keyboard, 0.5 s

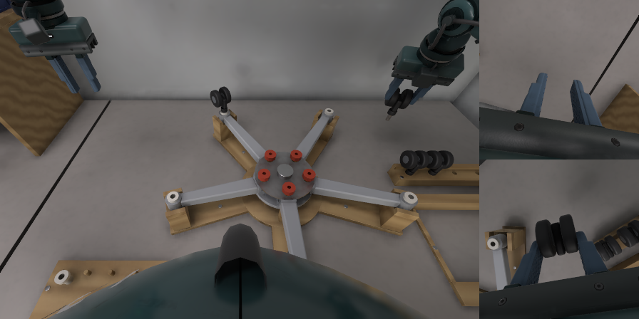R 407 322 490, 11 96 28, 93 0 -37, 45. L -329 256 430, -1 100 0, -99 0 -15, 33. Base. Head 0 49. Camera 528, 0 76 65, 100 0 0

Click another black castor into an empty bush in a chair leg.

R> a105 f1 w55 i1 e12 x11
